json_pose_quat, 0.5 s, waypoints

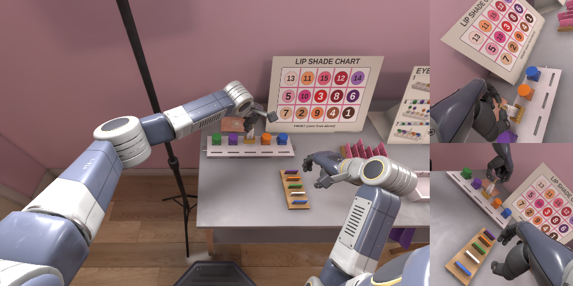R 404 -310 97, -1 0 -100, 98 19 -1, 43, tips 14 18 124, 23 76 125, 7 76 126, -10 40 66, -21 39 60. L 609 -136 102, -2 0 -100, -82 57 2, 6, tips 18 -32 106, 18 -62 108, 7 -44 68, -10 -40 60, -22 -41 53. Base. Head 0 53. Camera 108 -1 663, 60 0 -80, 0 -100 0
{"right": {"position": [0.404, -0.310, 0.097], "rotation": [0.002, -0.636, -0.772, 0.003], "gripper": 0.043, "thumb": [0.014, 0.018, 0.124], "index": [0.023, 0.076, 0.125], "middle": [0.007, 0.076, 0.126], "ring": [-0.010, 0.040, 0.066], "little": [-0.021, 0.039, 0.060]}, "left": {"position": [0.609, -0.136, 0.102], "rotation": [0.008, 0.462, -0.887, -0.005], "gripper": 0.006, "thumb": [0.018, -0.032, 0.106], "index": [0.018, -0.062, 0.108], "middle": [0.007, -0.044, 0.068], "ring": [-0.010, -0.040, 0.060], "little": [-0.022, -0.041, 0.053]}, "base": [0.000, 0.000, 0.000], "head": [0.002, 0.920]}

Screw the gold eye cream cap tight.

{"left": {"position": [0.607, -0.136, 0.102], "rotation": [0.005, 0.669, -0.743, -0.005], "thumb": [0.018, -0.032, 0.107], "middle": [0.006, -0.044, 0.074], "ring": [-0.010, -0.040, 0.065], "little": [-0.021, -0.039, 0.059]}}
